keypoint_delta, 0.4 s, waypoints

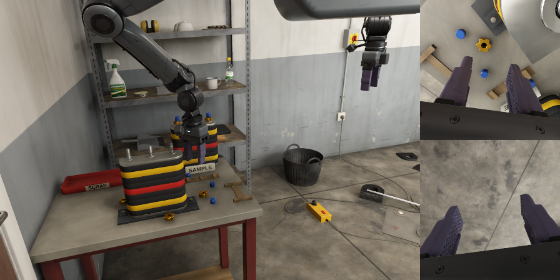R 580 225 1074, 0 100 0, 71 0 71, 76. L -73 414 914, 0 100 0, -81 0 59, 45. Base. Camera 573, -2 36 93, 100 5 0

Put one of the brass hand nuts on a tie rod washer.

R500500500 L519606513491499478511499519
